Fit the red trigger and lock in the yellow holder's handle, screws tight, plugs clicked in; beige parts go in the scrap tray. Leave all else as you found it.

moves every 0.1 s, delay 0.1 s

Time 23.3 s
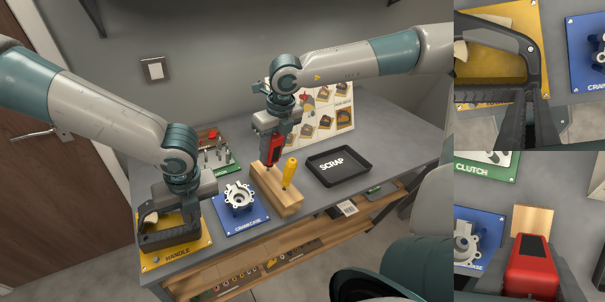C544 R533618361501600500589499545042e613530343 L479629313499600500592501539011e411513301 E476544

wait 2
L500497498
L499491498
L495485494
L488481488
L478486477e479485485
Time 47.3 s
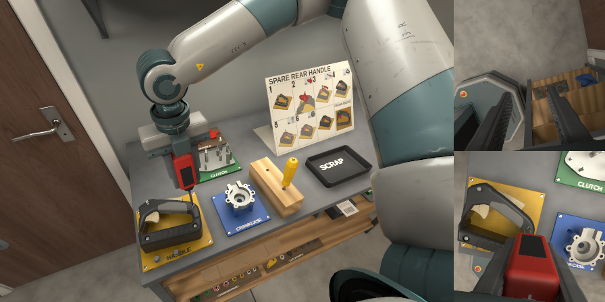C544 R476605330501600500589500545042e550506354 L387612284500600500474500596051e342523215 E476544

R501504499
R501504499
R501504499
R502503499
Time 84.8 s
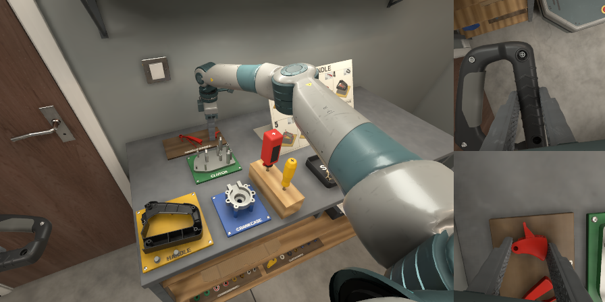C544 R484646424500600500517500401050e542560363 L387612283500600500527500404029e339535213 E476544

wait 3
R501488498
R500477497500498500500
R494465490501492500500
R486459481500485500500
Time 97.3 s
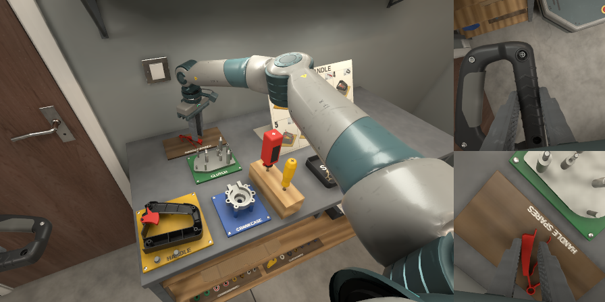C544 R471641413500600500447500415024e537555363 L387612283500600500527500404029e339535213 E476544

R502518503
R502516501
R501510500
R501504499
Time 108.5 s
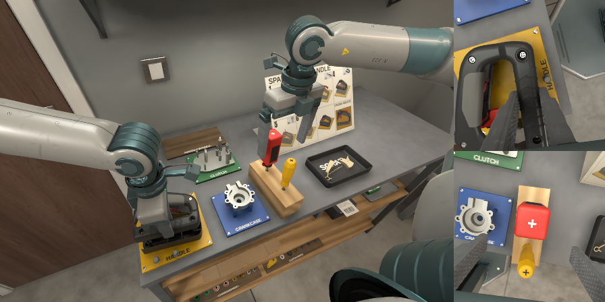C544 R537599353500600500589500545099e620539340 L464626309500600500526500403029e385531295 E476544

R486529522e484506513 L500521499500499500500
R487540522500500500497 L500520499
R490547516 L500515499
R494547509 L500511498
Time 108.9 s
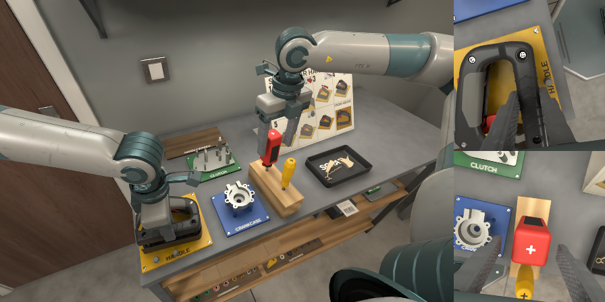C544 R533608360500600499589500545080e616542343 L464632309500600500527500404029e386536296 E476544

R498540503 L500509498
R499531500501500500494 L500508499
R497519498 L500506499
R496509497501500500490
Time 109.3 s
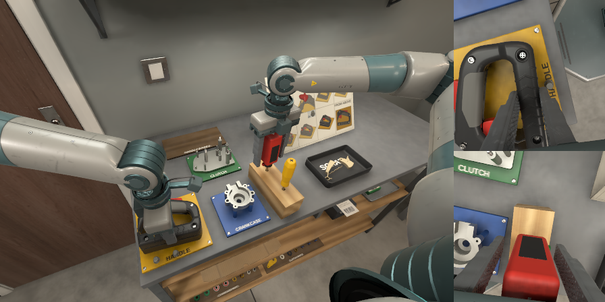C544 R532621362500600499589500545074e614547345 L464636309500600500527500404029e386538297 E476544

R494502496
R493500496500500500496
R493499496
R495499497
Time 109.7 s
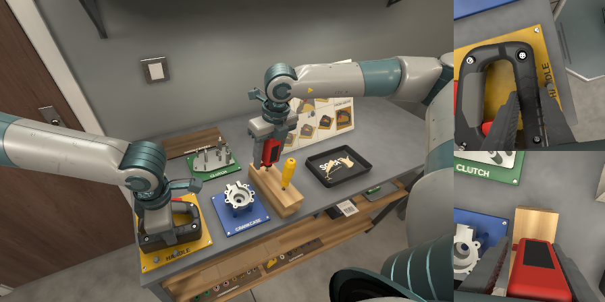C544 R531623361500600500589500545060e613547346 L464636309500600500527500404029e386538297 E476544

hold
R498498498
R500493499
R502488500
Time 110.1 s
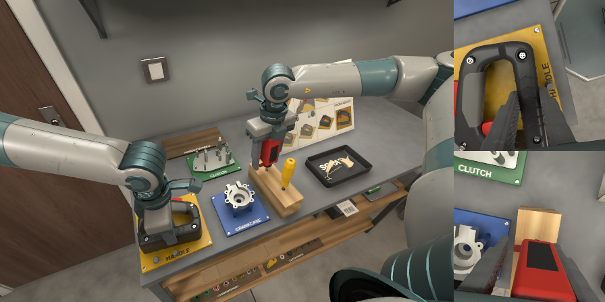C544 R530623361501600500589499545061e612547346 L464636309500600500527500404029e386538297 E476544

R504486501500500501500
R506486502
R506491501
hold
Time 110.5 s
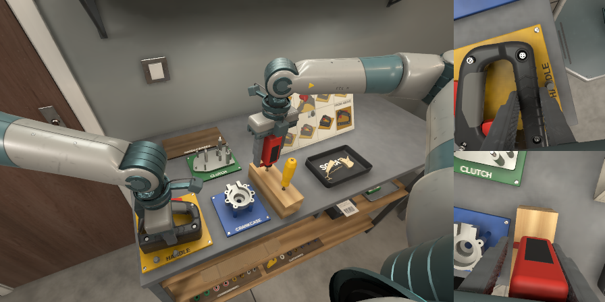C544 R532619362500600499589500545060e615546345 L464636309500600500527500404029e386538297 E476544

hold
hold
R499499499500500500460
R499499499500500500460
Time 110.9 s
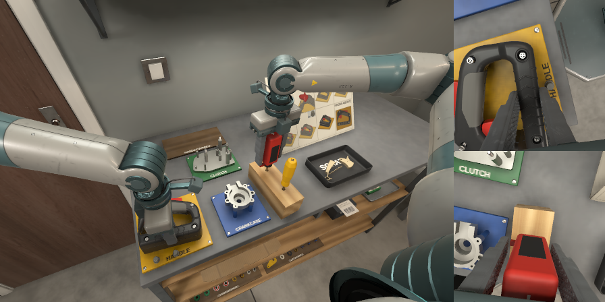C544 R532619362500600499589500545052e615546345 L464636309500600500527500404029e386538297 E476544

R499499499500500500460
R499499499500500500490
R499499499500500500490
R500499499501500500490
hold
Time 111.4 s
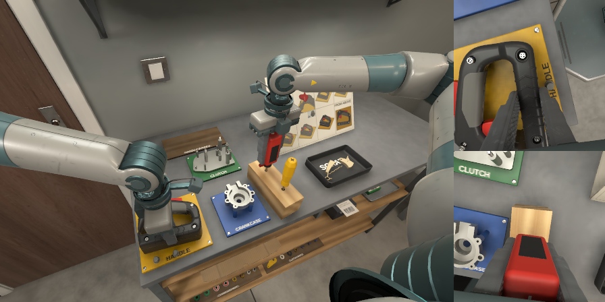C544 R532619362500600499589500545042e614546345 L464636309500600500527500404029e386538297 E476544

hold
R500499499500500500500
hold
hold
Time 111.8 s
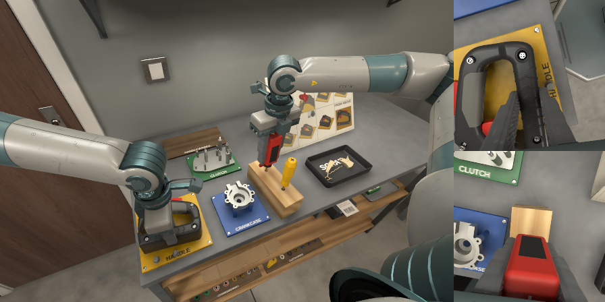C544 R532619362500600499589500545042e615546345 L464636309500600500526500404029e386538297 E476544

hold
R499485499e497491501 L500501499500500500516
R499470499
R499451499
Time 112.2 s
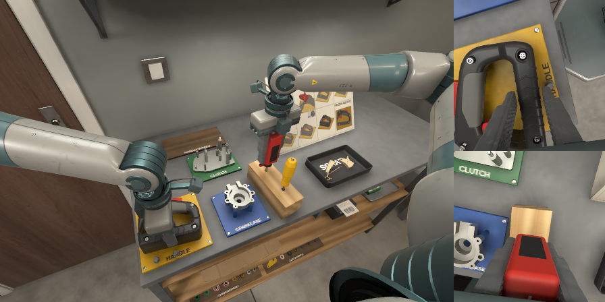C544 R532616362500600499589501545042e615544344 L464636309499600500526500404045e387538297 E476544

R498441497 L499497498
R493443492 L499487498
R483451484e485476506 L498475498
R468461470e472474513 L492466497501496499500
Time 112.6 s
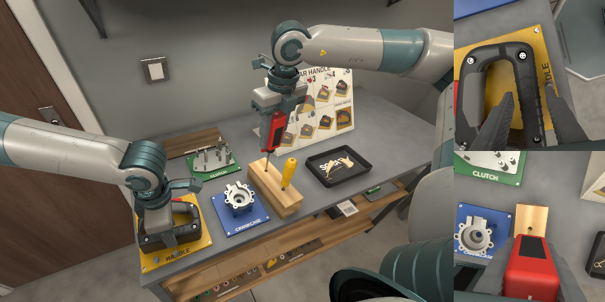C544 R530599360500600500589501545042e613537344 L464633309500600500526500404045e386536296 E476544

R453469457e458471519 L483463493500490499500
R441478446e445472524 L464466487500478500500
R435486441e434473525 L447470481500467500497
R433492439e427474524 L433476476500459500500e444481442
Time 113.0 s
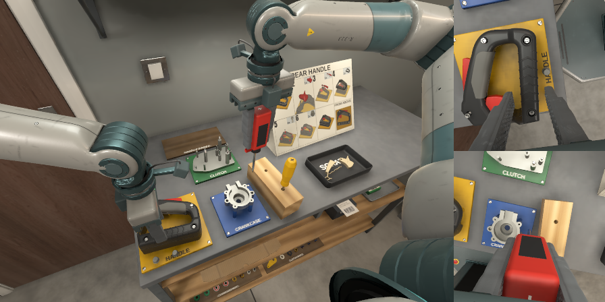C544 R514590345500600500589500545042e597527351 L455622306500600500545500411042e376528287 E476544

R433495438500500501500e420475521 L426481474500454500494e440486431
R433499438e415478517 L423485473499452500500e442492426
R436504440e412482512 L422488473499451501496e445498420
R442512446e417490508 L422489473499451501500e450503416
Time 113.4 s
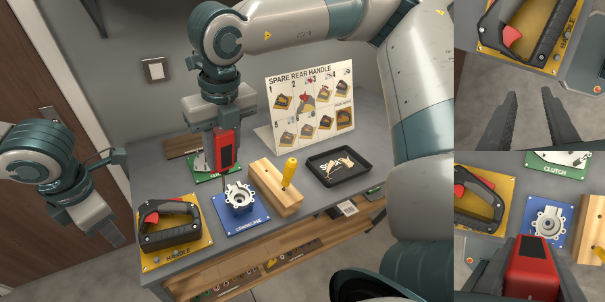C544 R493590326501600501589499545042e570519357 L431617298500600500584500446032e357524263 E476544

R452519455e428499505 L422491472500451501500e456507413
R467524469e449507504 L423491473500451501500e463510413
R482523482 L426491474500453501500e470512415
R493517492 L433492477499457501500e478514426
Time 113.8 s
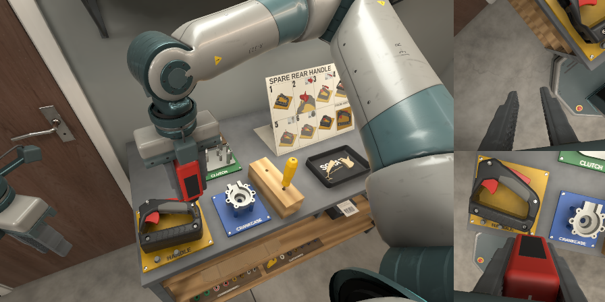C544 R480597314501600500589499545042e551519359 L406614290500600501600500499032e345527234 E476544

R499508497 L443492480499463501497e485513438
L456494485499472501497e491511455
L468496489499480501500e495508470
L482498493500488501500
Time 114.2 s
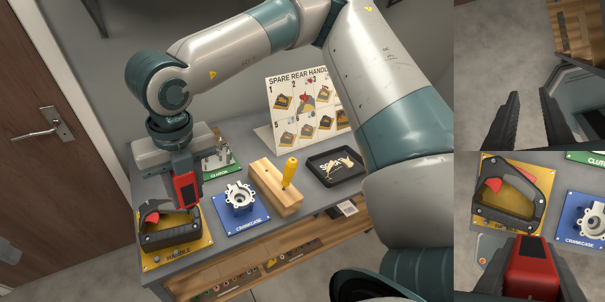C544 R479599314500600500589500545042e550520359 L389612284501600500594499534029e340531215 E476544

L492498497
hold
hold
hold
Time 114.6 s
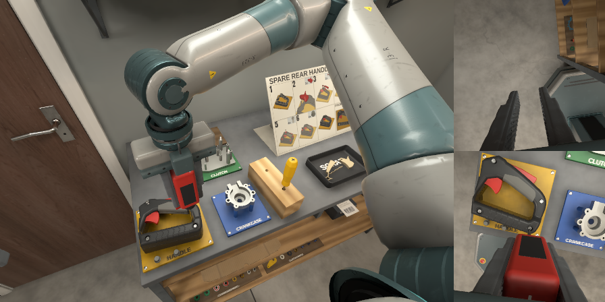C544 R479599314500600500589500545042e550520359 L387612283500600500592500539029e340532213 E476544

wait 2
R503499499 L502499500
L503498500
R504499500
hold
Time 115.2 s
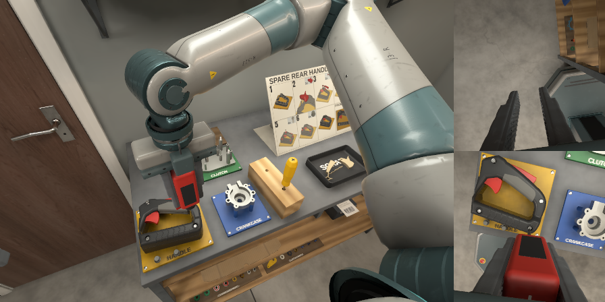C544 R480600314500600500589500545042e550520359 L387612284500600500592500539029e340531214 E476544

hold
R501498499
hold
R501499499
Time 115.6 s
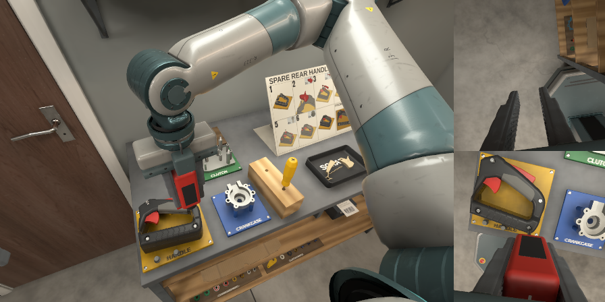C544 R480600314500600500589500545042e550521359 L387611284500600500592500539029e340531214 E476544

R501502499
R501506499
R501509499
R501510499
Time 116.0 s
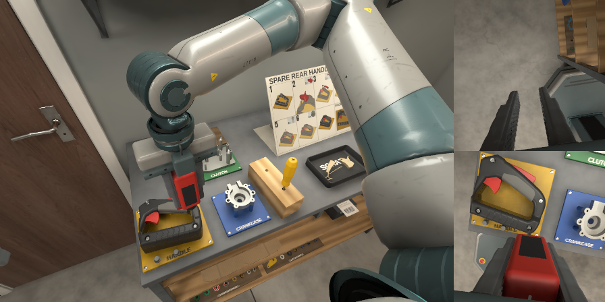C544 R480601314500600500589500545042e549522360 L387611284500600500592500539029e340531214 E476544

R501510499
R501509499
R501507499
hold
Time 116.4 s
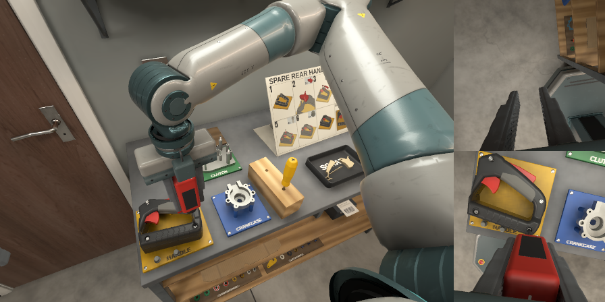C544 R479604314500600500589500545042e548523360 L387611284500600500592500539029e340532214 E476544

R501508500
hold
hold
R502508500
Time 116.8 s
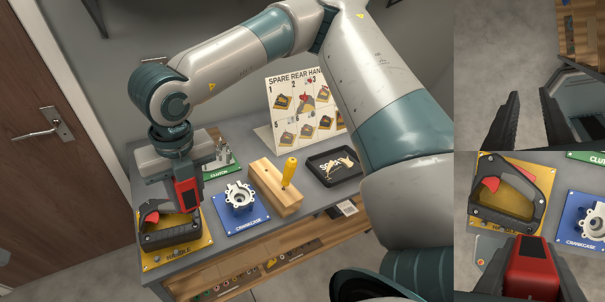C544 R479604314501600500589500545042e548524360 L387612284500600500592500539029e340532214 E476544

R502509499
L501499500
hold
R501509500
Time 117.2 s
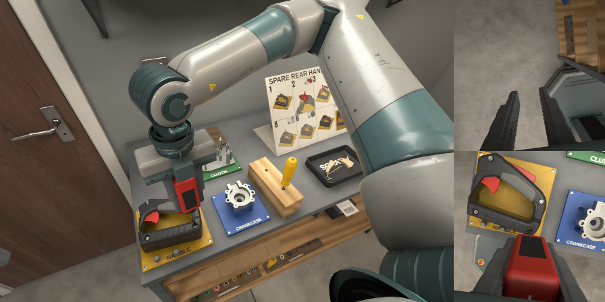C544 R479604314500600500589500545042e548524361 L387612284500600500592500539029e340532214 E476544

hold
R501509500
hold
R502509499
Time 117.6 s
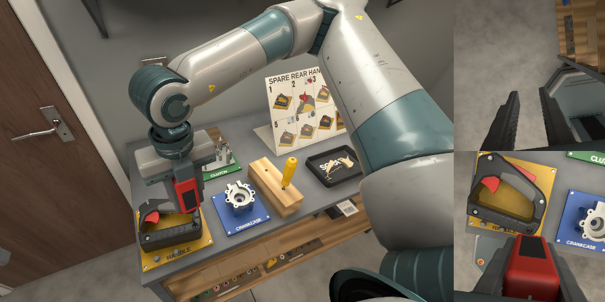C544 R479605314501600500589500545042e548524361 L387612284500600500592500539029e340532214 E476544

hold
hold
hold
hold
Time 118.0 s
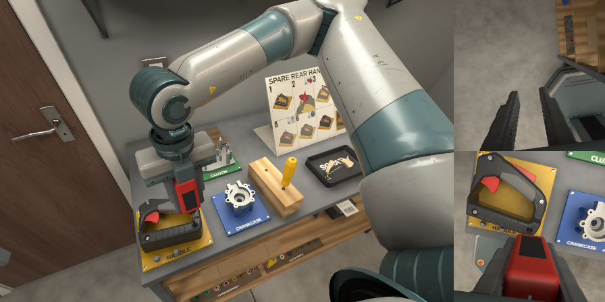C544 R479605314500600500589500545042e548525361 L387612284500600500592500539029e340532214 E476544

hold
hold
hold
hold
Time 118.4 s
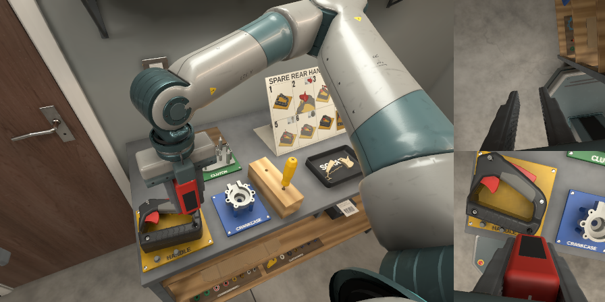C544 R479605314500600500589500546042e548525361 L387612284500600500592500539029e340532214 E476544

R501506499
hold
hold
R501494500
R500483499
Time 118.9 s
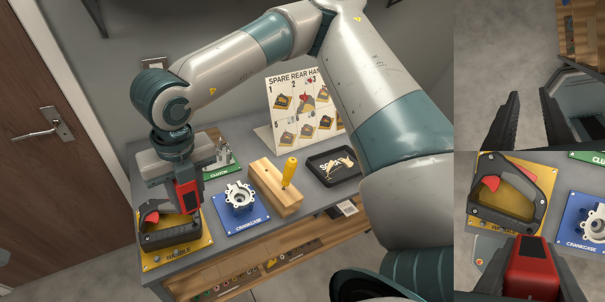C544 R479605314500600500588500547042e548525360 L387612284500600500592500539029e340531214 E476544

R493475497e497483495
R482469494e486479493
R462467487e464477490
R444479481e446487488
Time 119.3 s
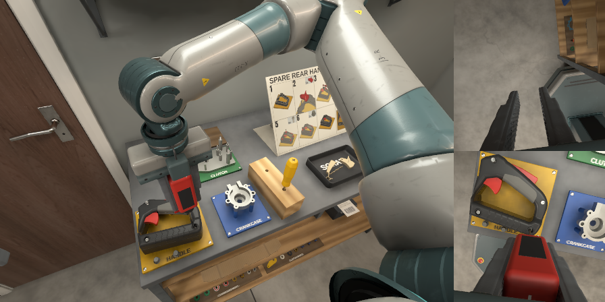C544 R474598312500600500589500545041e543519358 L387611283500600500592500539029e340531213 E476544

R438495480e436497487
R439501483e438502486
R453505487e452505488
R469508490e467507492
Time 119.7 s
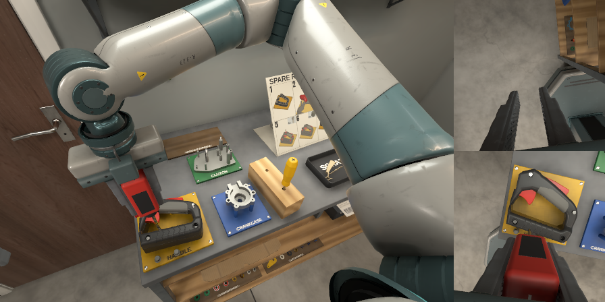C544 R455598307501600499589499545042e524519354 L387612284500600500592500539029e341531214 E476544

R485509494
R495509497
R499509498
R501510499
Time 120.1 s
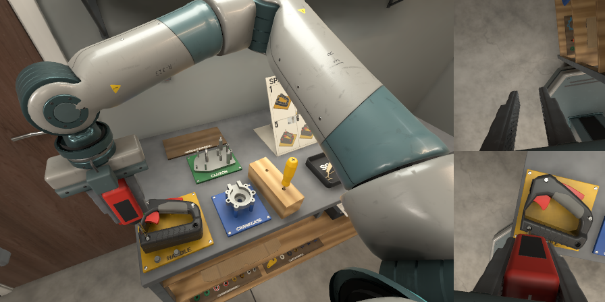C544 R451601305500600500589500545042e519521353 L387611284500600500592500539029e340531214 E476544

R501510499
R501510499
R501508499
hold
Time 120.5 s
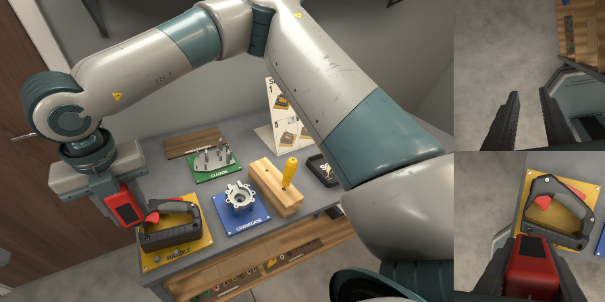C544 R450603306500600500589500545042e518522353 L387612284500600500592500539029e340532214 E476544

R501509499
hold
R502510499
hold
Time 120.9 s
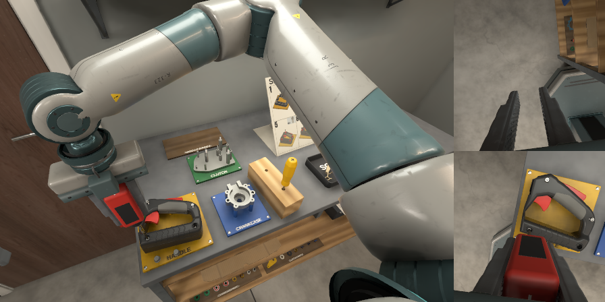C544 R450603306501600500589499545042e518522353 L387612284500600500592500539029e340532214 E476544

R502510499
hold
R501510500
R501510500
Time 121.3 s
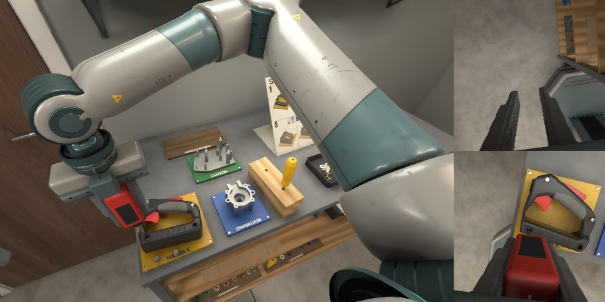C544 R450604306500600500589500545042e518523354 L387612284500600500592500539029e340532214 E476544

R501510499
R502510499
R502510499
hold
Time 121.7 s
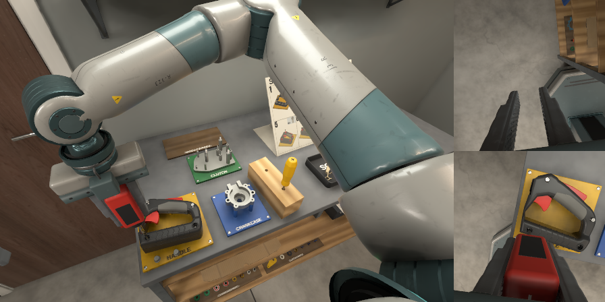C544 R450604306500600500589500545042e518523354 L387612284500600500592500539029e340532214 E476544

R501510499
hold
hold
R502509499
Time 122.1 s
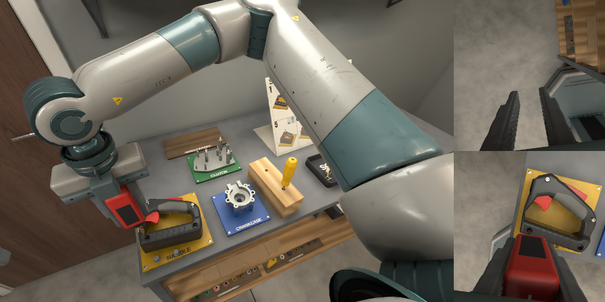C544 R450605306500600500589499545042e518523354 L387612284500600500592500539029e340532214 E476544

hold
hold
hold
hold
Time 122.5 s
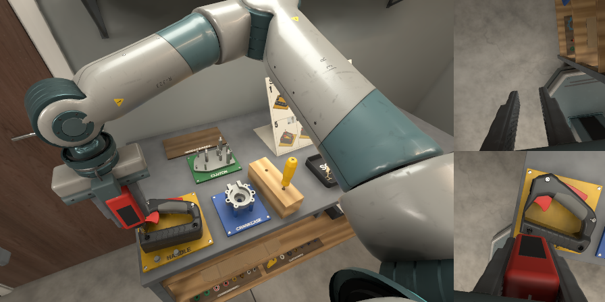C544 R450605306500600500589500546041e518523354 L387612284500600500592500539029e340532214 E476544

hold
hold
hold
hold
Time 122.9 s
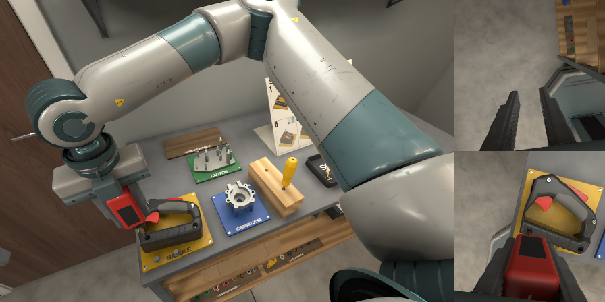C544 R450605306500600500588500547042e518524354 L387612284500600500592500539029e340532214 E476544

hold
R501495499
R501484500
R499476507
R497470516
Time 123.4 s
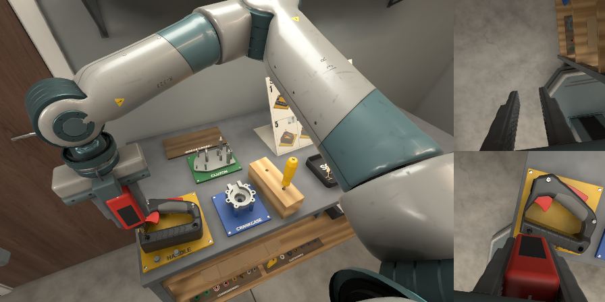C544 R451605305501600499588500547042e519523353 L387611284500600500592500539029e341531213 E476544

R491468535e515488502
R488484549e512499504
R485497558e509509506
R485501558
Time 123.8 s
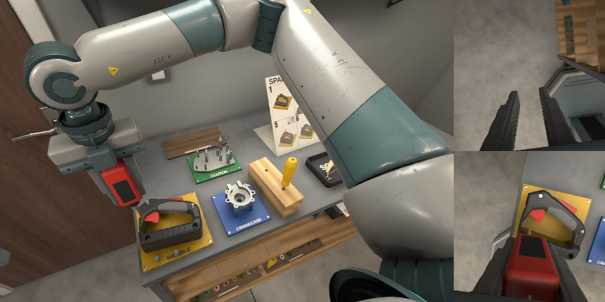C544 R446597319500600499589500545042e523522355 L387611284500600500592500539029e340532214 E476544

R489505545
R493507530
R498506515
hold
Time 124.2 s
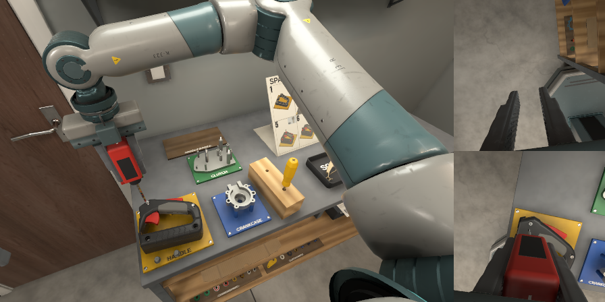C544 R443600331500600499589500545042e524525356 L387612283500600500592500539029e340531213 E476544

R501500502
hold
hold
hold
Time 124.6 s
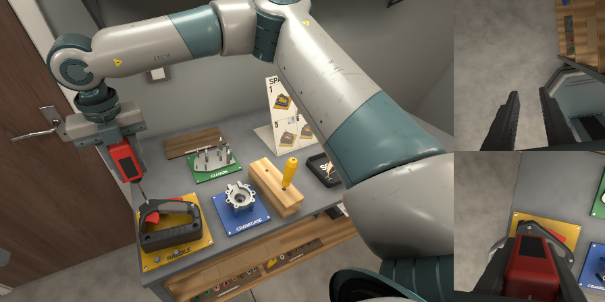C544 R443600332500600500589500545042e524526356 L387612284500600500592500539029e340531214 E476544

R501502499
R501506500
R501509500
R501510500
R501510499
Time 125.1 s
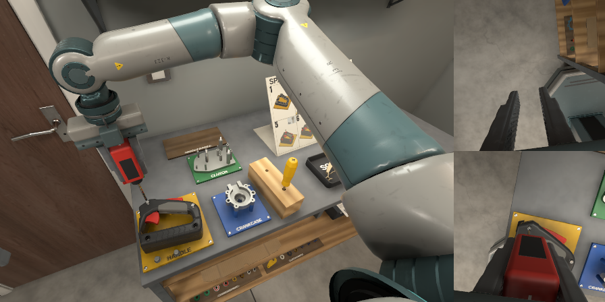C544 R443603333500600500589500545042e524527356 L387612284500600500592500539029e340531214 E476544

R501510499
R501509499
hold
R501510500
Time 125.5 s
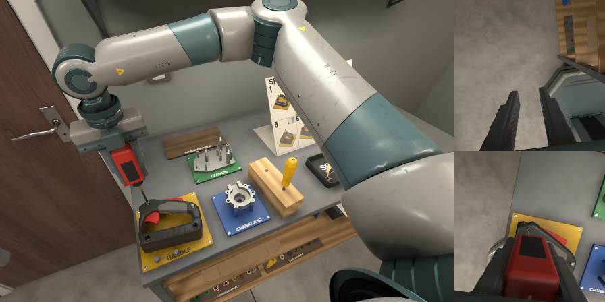C544 R442604333500600500589500545042e523528357 L387612284500600500592500539029e340532214 E476544

hold
R501510500
R501511499
hold
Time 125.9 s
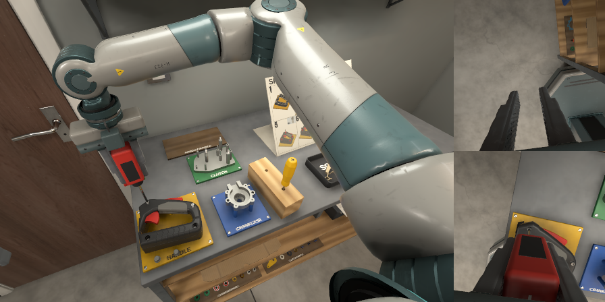C544 R442604333500600500589500545042e523529357 L387612284500600500592500539029e340532214 E476544

R501511499
hold
R502511499500500501500
hold
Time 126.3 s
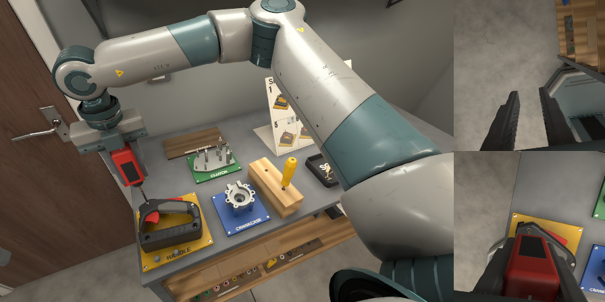C544 R442605333500600500589500545042e523529357 L387612284500600500592500539029e340532214 E476544

R502511499
hold
R501511500
hold
